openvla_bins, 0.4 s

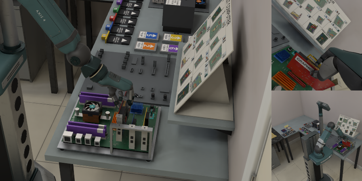R -38 50 1438, 12 83 55, 98 -2 -20, 6, tips 16 32 124, 16 60 125, 7 45 62. Base. Camera 1040, 2 -80 -60

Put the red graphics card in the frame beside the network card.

128 133 130 128 128 128 0 128 128 128 128 128 128 128 128 128 128 128 128
